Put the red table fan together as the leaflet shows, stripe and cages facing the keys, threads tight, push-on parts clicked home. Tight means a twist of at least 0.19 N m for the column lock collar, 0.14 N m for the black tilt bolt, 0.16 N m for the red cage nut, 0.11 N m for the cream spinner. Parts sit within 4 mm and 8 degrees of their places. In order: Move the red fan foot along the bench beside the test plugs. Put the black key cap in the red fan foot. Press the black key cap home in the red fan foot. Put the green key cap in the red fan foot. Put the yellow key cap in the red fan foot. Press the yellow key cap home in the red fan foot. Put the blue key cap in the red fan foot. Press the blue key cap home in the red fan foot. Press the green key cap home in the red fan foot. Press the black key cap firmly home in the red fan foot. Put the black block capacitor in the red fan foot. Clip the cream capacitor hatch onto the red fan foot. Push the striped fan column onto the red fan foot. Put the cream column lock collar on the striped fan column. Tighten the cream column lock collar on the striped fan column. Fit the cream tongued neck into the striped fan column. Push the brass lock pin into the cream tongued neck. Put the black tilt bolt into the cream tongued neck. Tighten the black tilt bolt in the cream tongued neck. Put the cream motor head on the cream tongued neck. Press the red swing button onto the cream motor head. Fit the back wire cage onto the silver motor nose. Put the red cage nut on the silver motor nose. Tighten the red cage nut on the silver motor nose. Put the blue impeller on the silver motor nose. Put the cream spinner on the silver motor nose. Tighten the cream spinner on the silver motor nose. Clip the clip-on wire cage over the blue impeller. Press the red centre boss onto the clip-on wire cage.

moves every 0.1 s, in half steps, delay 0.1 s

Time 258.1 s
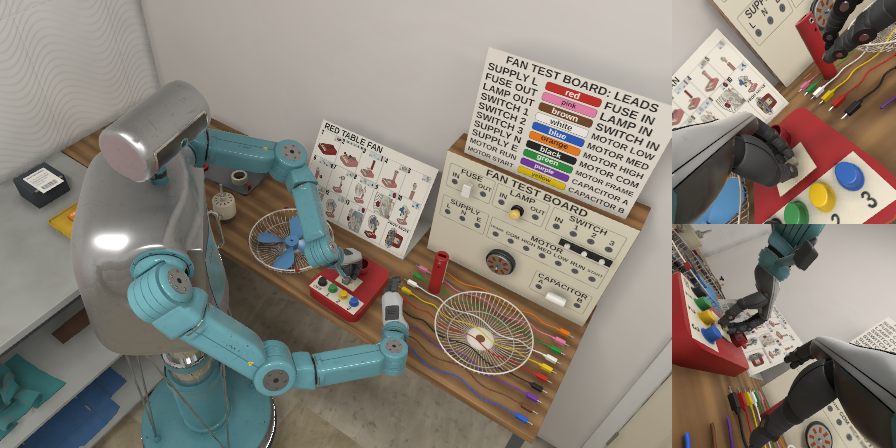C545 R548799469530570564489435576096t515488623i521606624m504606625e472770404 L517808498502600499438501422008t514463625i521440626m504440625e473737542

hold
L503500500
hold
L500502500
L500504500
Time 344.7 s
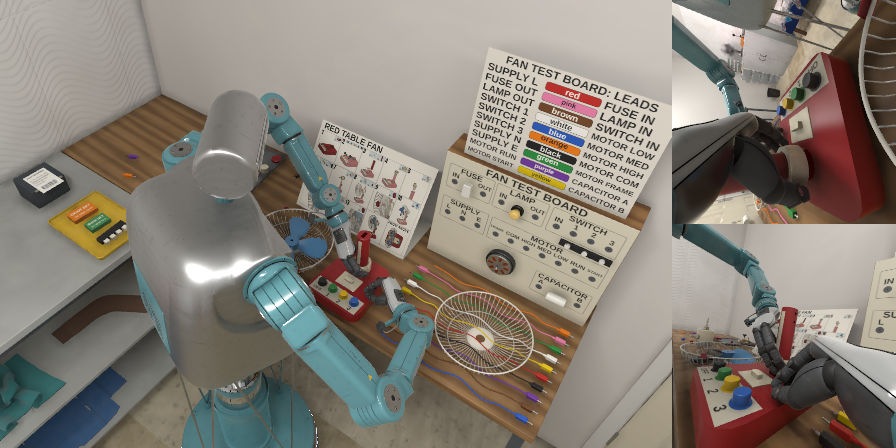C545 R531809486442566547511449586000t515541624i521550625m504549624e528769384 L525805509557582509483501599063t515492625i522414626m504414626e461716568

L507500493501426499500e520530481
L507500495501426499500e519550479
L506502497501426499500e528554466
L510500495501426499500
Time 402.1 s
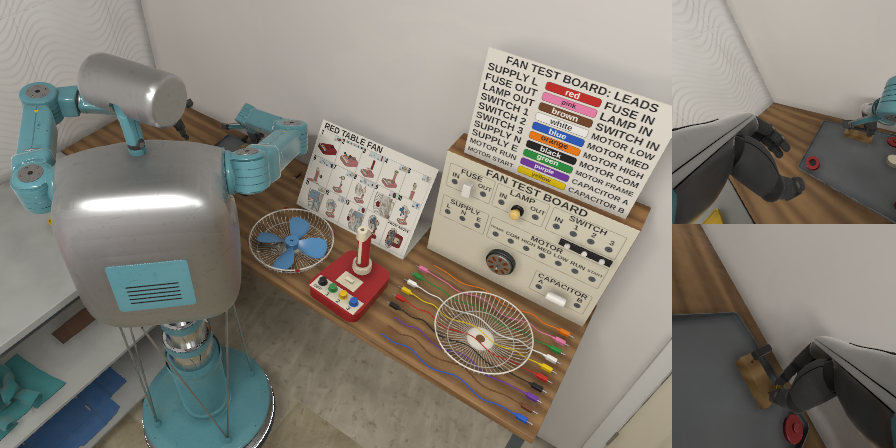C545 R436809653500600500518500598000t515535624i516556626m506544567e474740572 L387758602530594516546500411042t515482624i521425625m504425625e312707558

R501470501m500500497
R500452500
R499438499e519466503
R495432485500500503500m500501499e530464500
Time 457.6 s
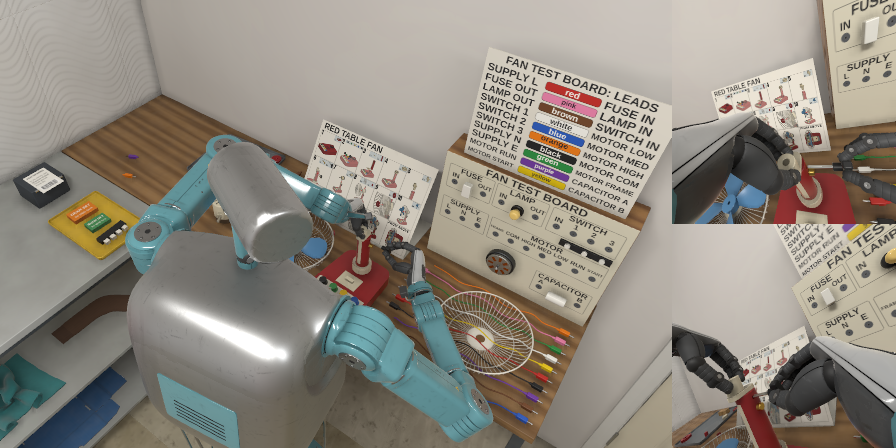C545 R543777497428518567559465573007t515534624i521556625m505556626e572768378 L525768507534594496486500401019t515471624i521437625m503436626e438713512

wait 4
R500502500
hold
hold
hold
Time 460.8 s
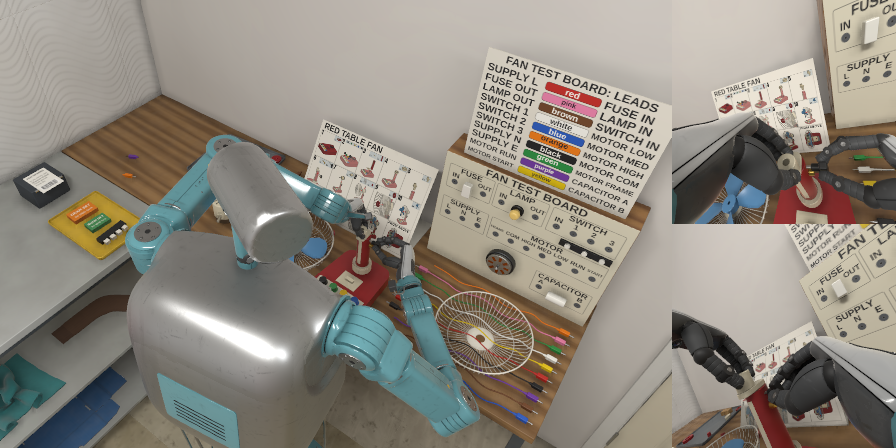C545 R536778503428518567559465573007t516534624i522556625m504555625e567773383 L525768507534594496486500401019t515471624i521437625m503436626e438713512

R497498500
hold
R499500501
hold
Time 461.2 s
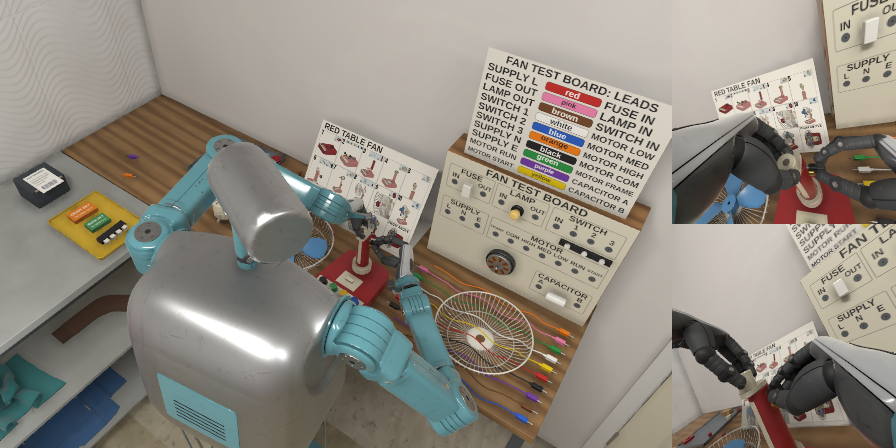C545 R536777503428518567559465573007t517534624i522556625m504555625e566773383 L525768507534594496486500401019t515471624i521437625m503436626e438713512

hold
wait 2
R497500500497500503500
R499500501484500512500
R499500501470500524500
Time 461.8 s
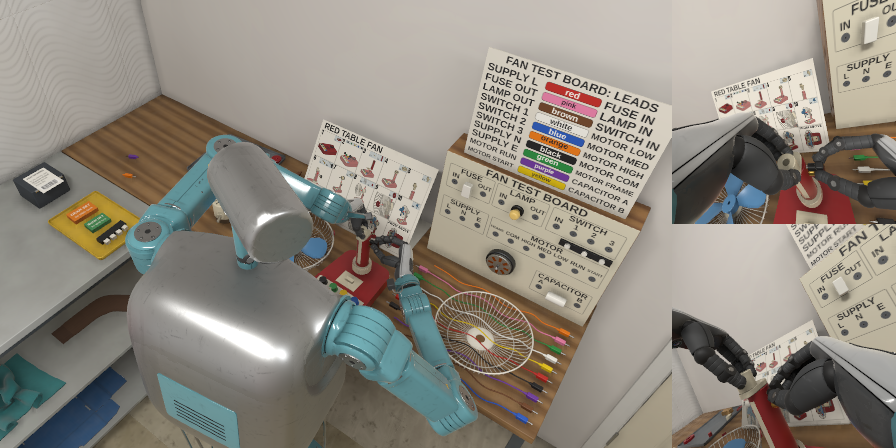C545 R536778503427518566561471574007t517534624i522556625m504555625e567773383 L525768507534594495486500401019t515471624i521437625m503436626e438713512

R500500503455500534500
R500500503444500543500e526478513 Lt502482495
R501500501441500546500
R500502503440500548500
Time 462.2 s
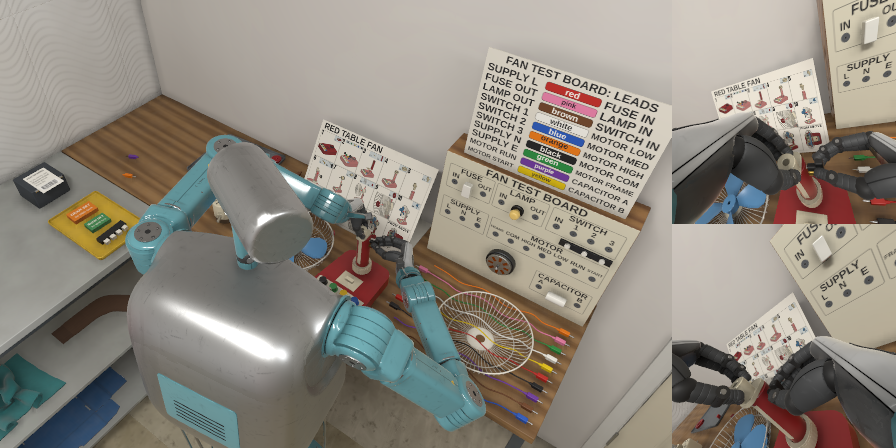C545 R536778504422519559562519576007t517534624i522556625m504555625e572769386 L525768507534594496486500401019t515471624i521437625m503436626e438713512

R500502503438500547500t501516494
R501502501438500547500
R500502500440500548500
R499502501440500548500
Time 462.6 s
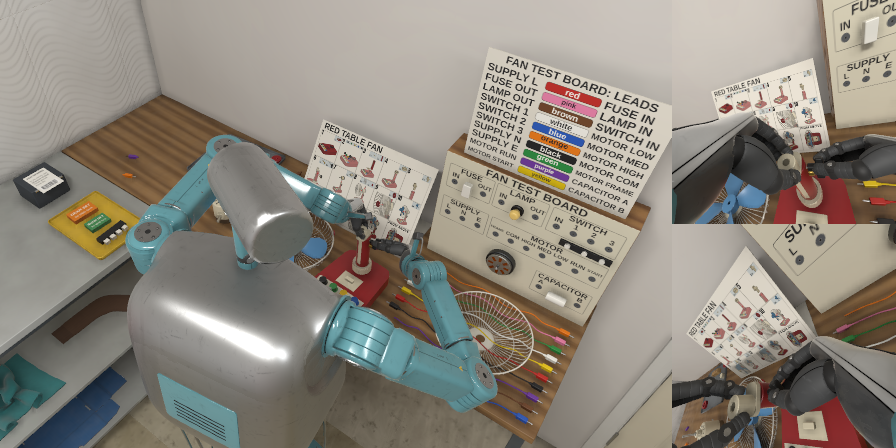C545 R536778504415515551545570555007t516534624i522556625m504555625e577763394 L525768507534594496486500401019t515471624i521437625m503436626e438713512

R499504501440498545500
R499504499440498545500
R499502499440500548500
R499502499440500548500
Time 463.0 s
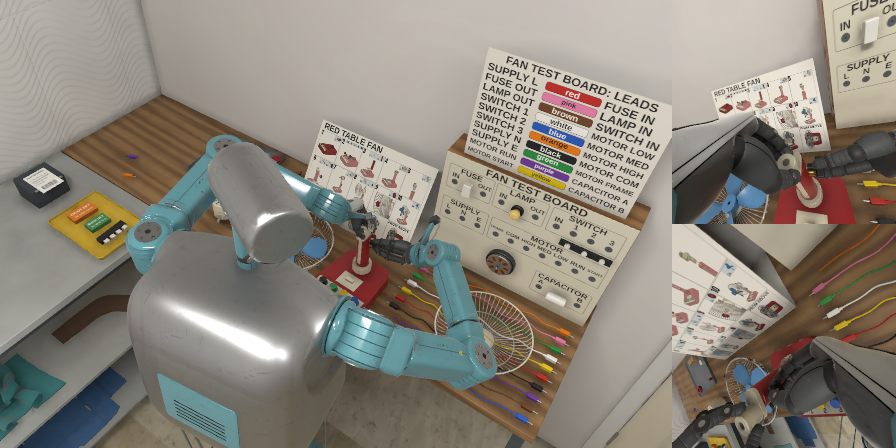C545 R536779504411506546515598516007t517534624i522556625m504555625e577760405 L525768507534594495486500401019t515471624i521437625m503436626e438713512

R497502497441500546500
R497502497441500546500
R497502497440498548500 Lt502485496i499510497
R497500497441498546500 Lt502483495i499512496
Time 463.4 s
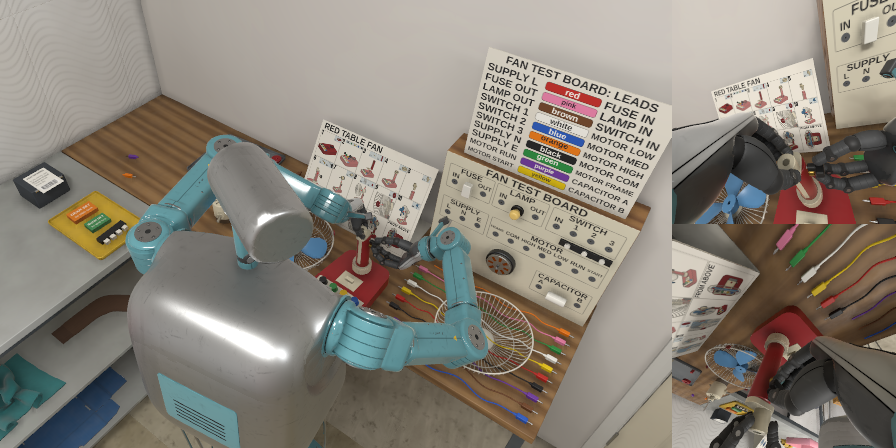C545 R536779504411494546479594471007t517534624i522556625m504555625e573759416 L525768507534594495486500401019t515471624i521437625m503436626e438713512

R497500497449500538500 Lt502482495
R497500497462500530500 Li500512496
R497498497479500516500
hold
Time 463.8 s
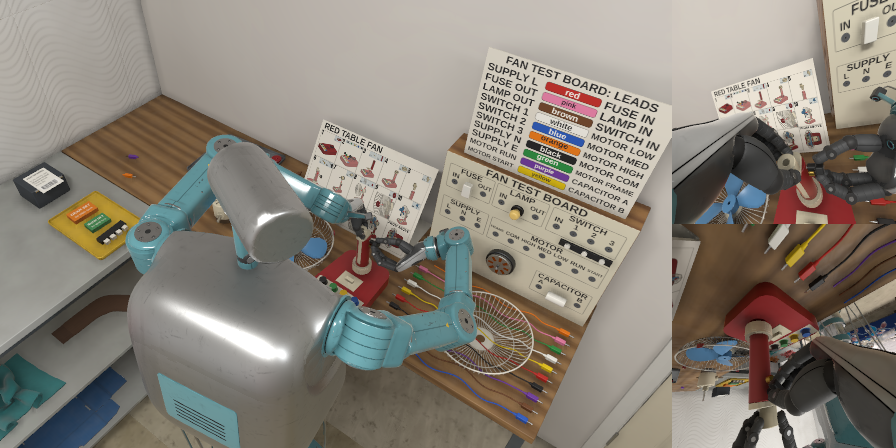C545 R536779503413488548460574446007t517534624i522556625m504555625e569758424 L525768507534594495486500401019t515471624i521437625m503436626e438713512

R497498500
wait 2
R499498499t499516495
Rt499512496i499493497m500494497
Rt500504499i500498499m500498499
Rt500499500i500501500m500501500
Rt500499500i500501500m500501500
Rt500498500i500502500m500502500
R500500500500500500500t500498500i500502500m500502500
R500500500t499494500i500507500m500507500
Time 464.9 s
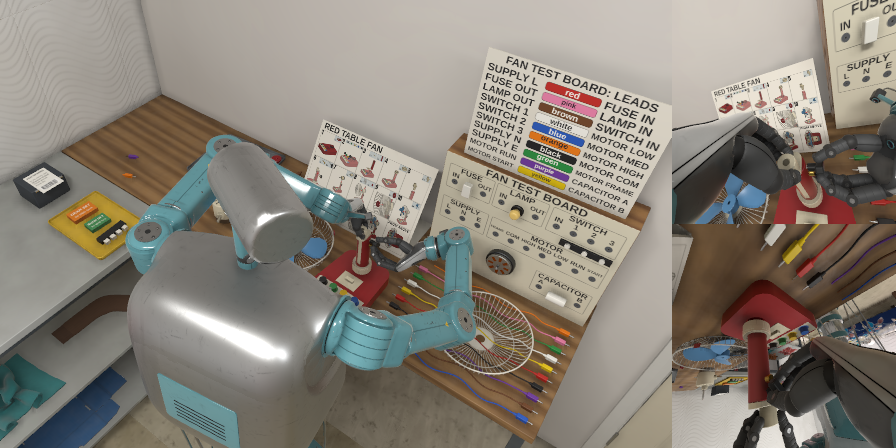C545 R536779503413488548460574446012t517531624i522559625m504558625e569758424 L525768507534594495486500401019t515471624i521437625m503436626e438713512

Rt499489500i500514500m500513500
Rt499486500i500521500m500517500
Rt499491500i499516500m500512500
Ri499505500
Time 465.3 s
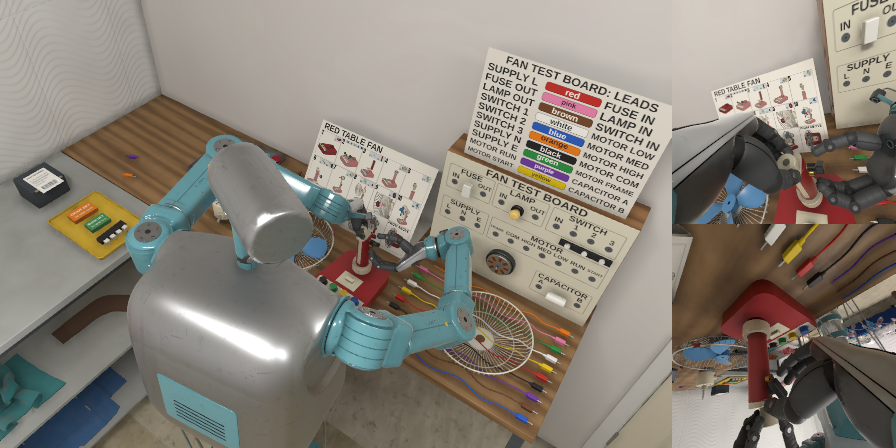C545 R535779503413488548460574446043t516518624i522578625m504575626e569758424 L525768507534594495486500401019t515471624i521437625m503436626e438713512

Ri499498500
hold
R503506497
R505512494
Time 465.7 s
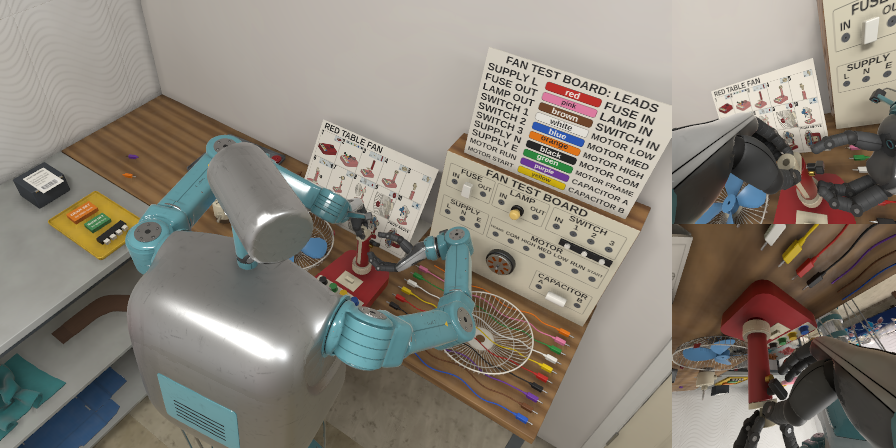C545 R536779503413488548460574446044t516517624i521577625m504576626e569758424 L525768507534594495486500401019t515471624i521437625m503436626e438713512

R503518494
R498520496501500499500
R499524499511504491500
R499528501522506485500
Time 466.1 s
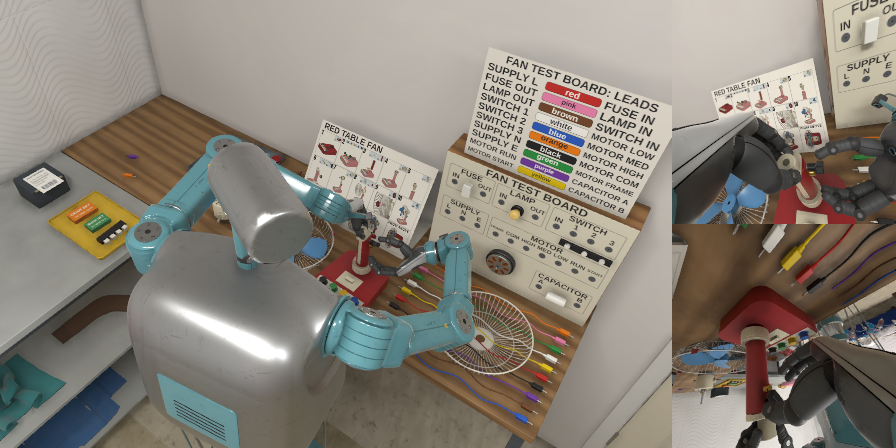C545 R536784502413489549462577449044t516517624i521577625m504576626e569759422 L525768507534594495486500401019t515471625i521437625m503436626e438713512

R497528497525508482500e512512460
R494526492523510481500
R491518486525510479500t501504500
R488510484525508479500t499506500
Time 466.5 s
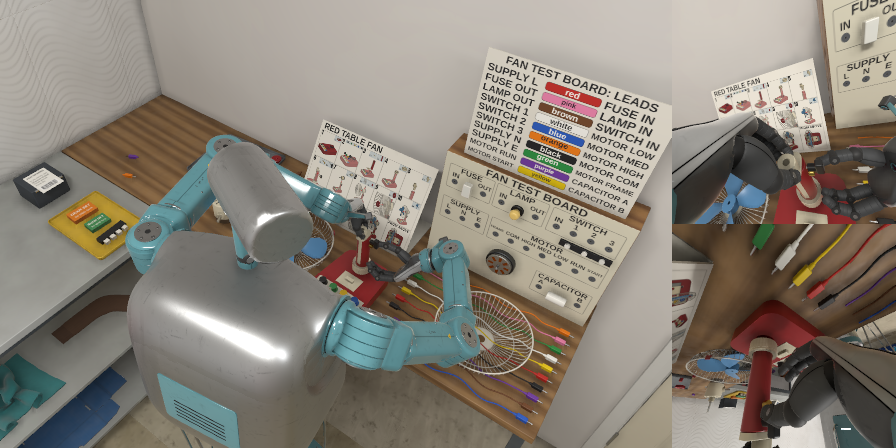C545 R535789502415492552471590467048t517513624i521577625m504576626e572762413 L525768507534594495486500401019t515471625i521437625m503436626e438713512

R487498482525506479500
R487488485526506480500t496505500
R491480492526508480500t495502500
R497474497526508478500t495499500
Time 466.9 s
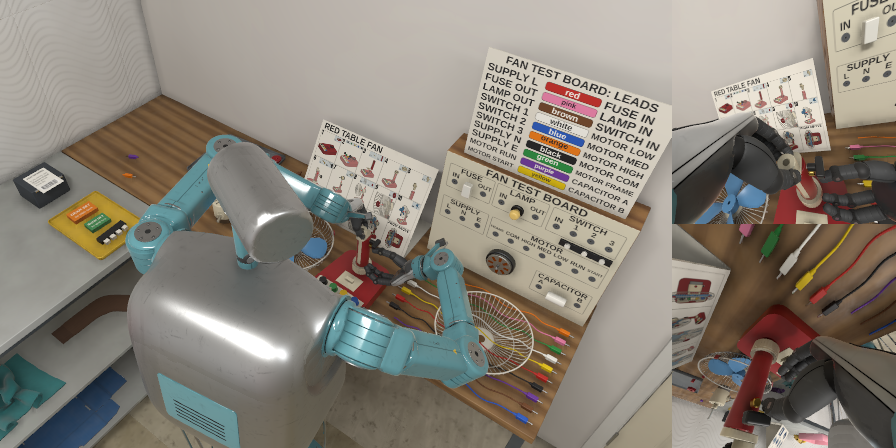C545 R533788499417495556484598485039t517523624i521577625m504576626e574764403 L525768507534594495486500401019t515471625i521437625m503436626e438713512

R502470504526506478500t496496500
R507472510525506479500t497494500
R513478518525506479500t499493501 L501500499
R518482522523506478500t501494501
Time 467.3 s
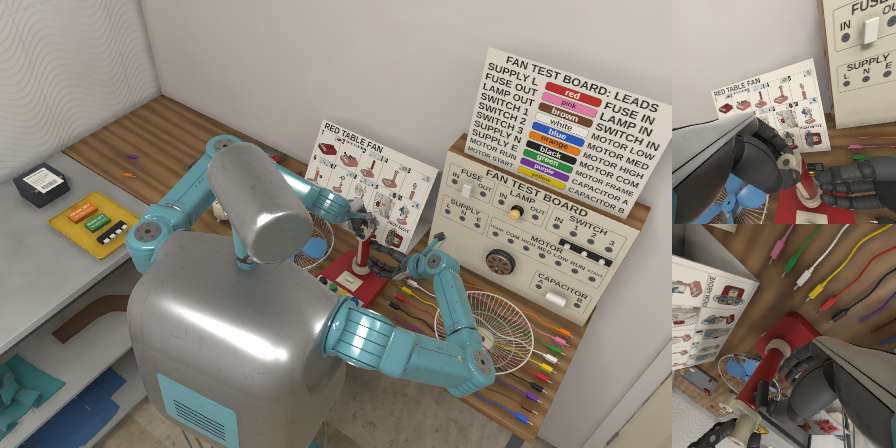C545 R534782501419498559500600504041t512520624i521577625m504576626e576762399 L525768507534594495486500401019t515471625i521437625m503436626e438713512

R521490525523506478500t502494501
R522498526523506478500t503496500
R521508525525504479500t504498500
R518514519523502481500t505500500
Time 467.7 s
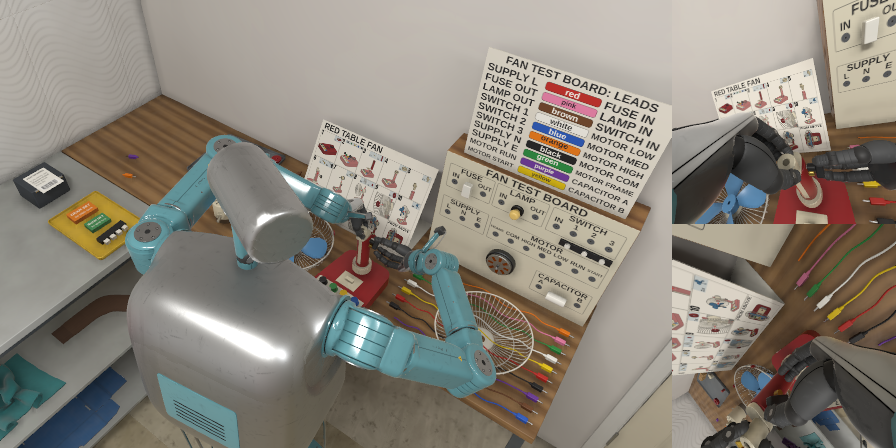C545 R539782506421500561517596522048t512513625i521577625m504576626e576763398 L525768507534594495486500401019t515471625i521437625m503436626e438713512

R512512511514502488500 Lm502510496
R504506504t504504500
Rt503505499
R500502500500500500500t503506499
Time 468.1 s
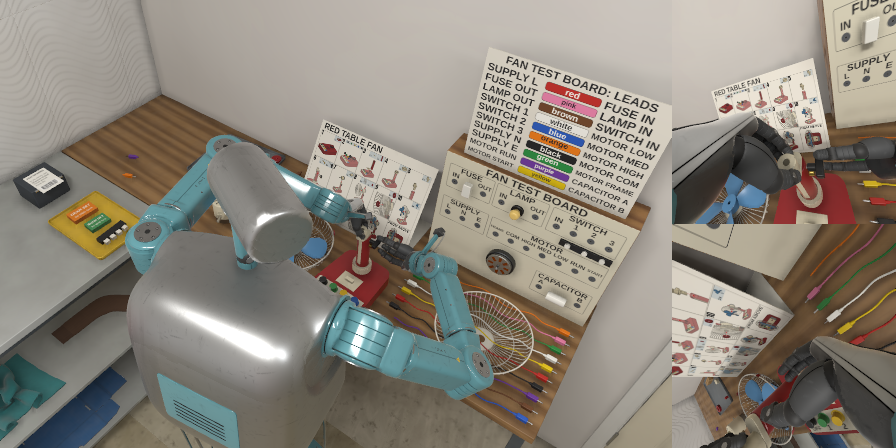C545 R540783508421500562522593528048t516513625i521577625m504576626e575764398 L525768507534594495486500401019t515471625i521437625m505436626e438713512

Rt502506499
hold
Rt500505500
Rt500505500
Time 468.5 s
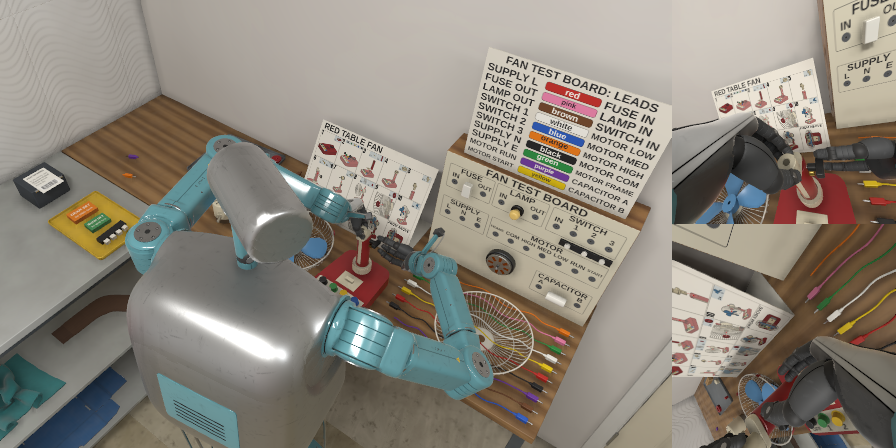C545 R540783508421500562523593528046t517516624i521577625m504576626e575764398 L525768507534594495486500401019t515471625i521437625m505436626e438713512

Rt499505500
hold
hold
Rt499504500
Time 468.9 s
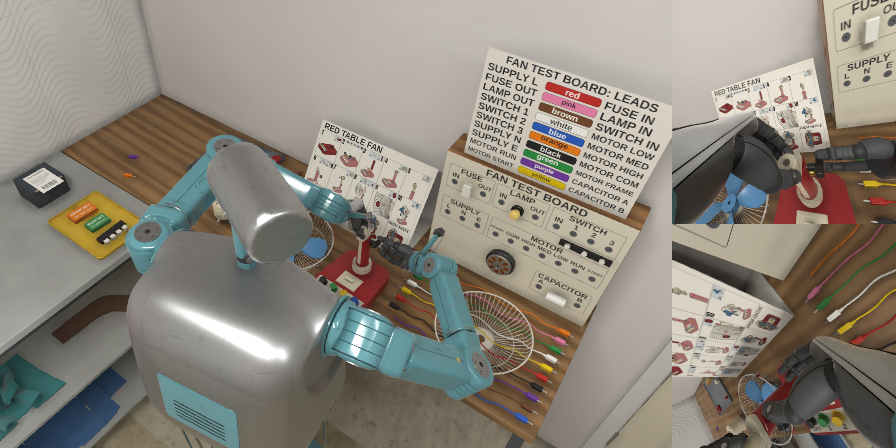C545 R540783508421500562522593528044t516518624i521577625m504576626e575764398 L525768507534594495486500401019t515471625i521437625m505436626e438713512

hold
Rt498503500 Lt503482495m500509497
hold
hold
R501514501511500491500
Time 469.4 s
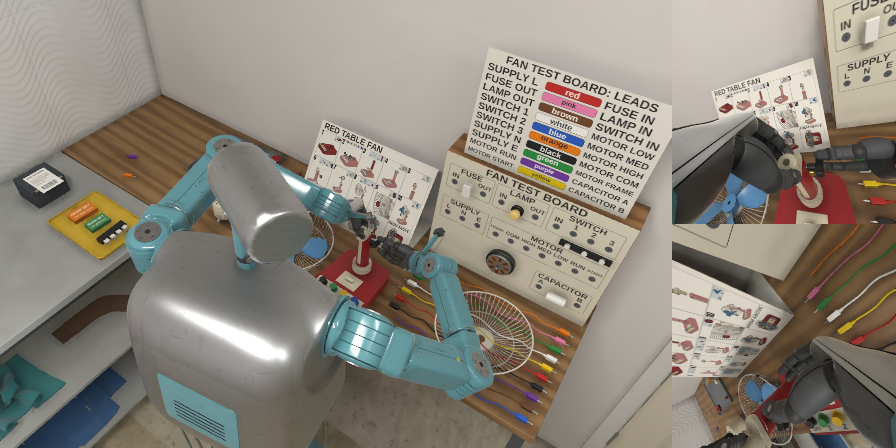C545 R540783508421500562522593528044t516518625i521577625m504576626e575764398 L525768507534594495486500401019t516471625i521437625m505436626e438713512

R504526504521500484500t498502499
R503526500526500480500
R497520494527500479500
R491514489527500479500
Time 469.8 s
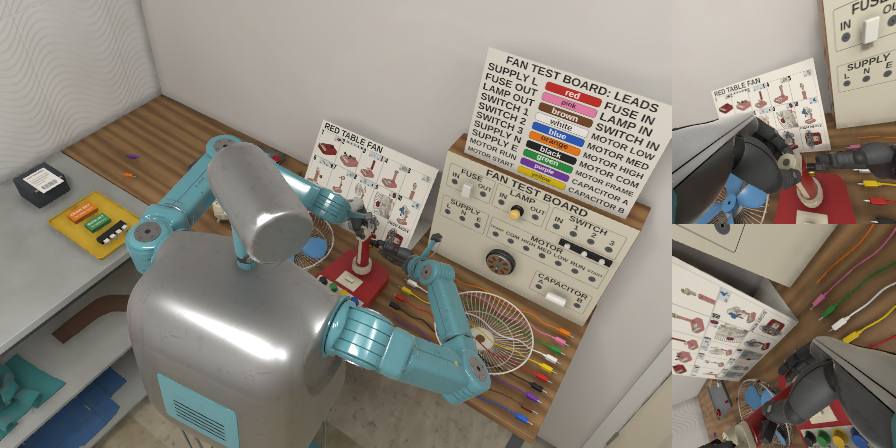C545 R541787508421500562533585541042t516519624i521577625m504576626e573767395 L525768507534594495486500401019t516471625i521437625m505436626e438713512

R488506486527500479500t497500500
R487494485527500479500t497498500
R488484486527500479500
R491476489527500479500t498496501
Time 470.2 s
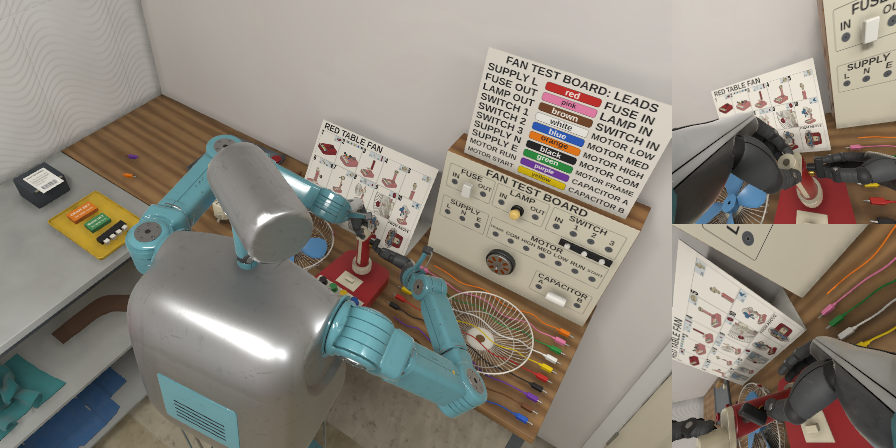C545 R539788506421500562545570556040t515522624i521577625m504576626e571769389 L525768507534594495486500401019t516471625i521437625m505436626e438713512

R493470493527500479500t499494501
R499466499527500479500t500494501
R503464506526500480500t501494501
R509468511526500480500
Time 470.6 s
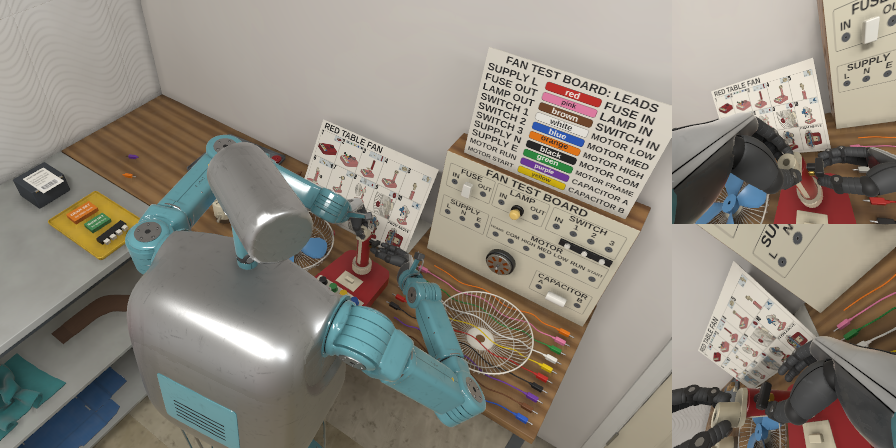C545 R538782505421501562554549568043t512519624i521577625m504576626e570770386 L525768507534594495486500401019t516471625i521437625m505436626e438713512

R513472518526500480500t503496500
R516480521526500480500t505499500
R518486522526500480500
R518496522526500480500t505504500
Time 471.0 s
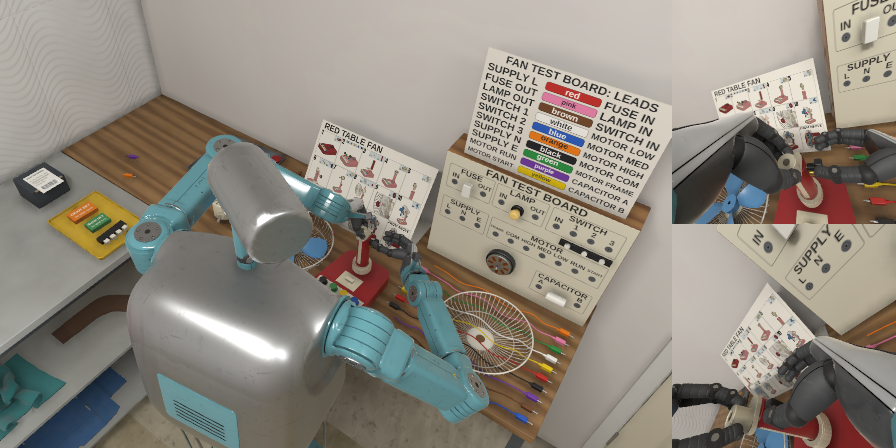C545 R540777509421500562559526576050t513511625i521577625m504576626e574766390 L525768507534594495486500401019t516471625i521437625m505436626e438713512

R519506520526500480500t504506500
R516512515526502480500t502507500
R510518507525502479500t500508499
R499520499523500481500t498507499
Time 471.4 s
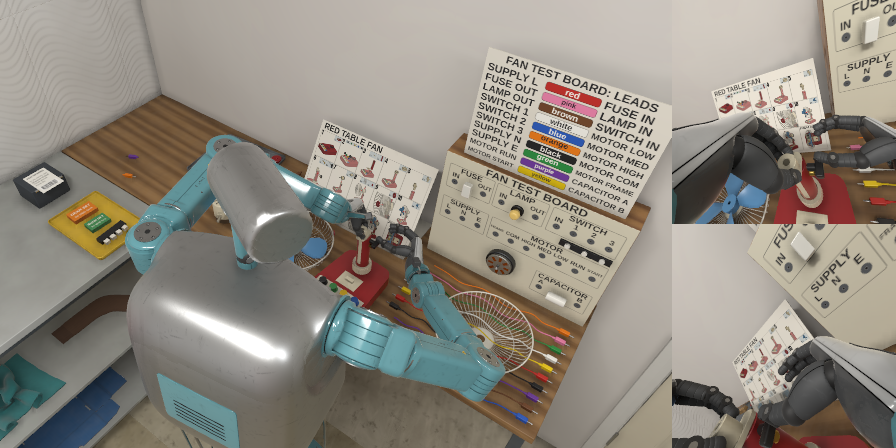C545 R543777512422500562562501578047t519514625i521577625m504576626e579759397 L525768507534594495486500401019t516471625i521437625m505436626e438713512

R493520493525498479500t496505499
R488514486525500479500t495502500
R482510481525500479500t495499500
R479500478526500480500t495496500
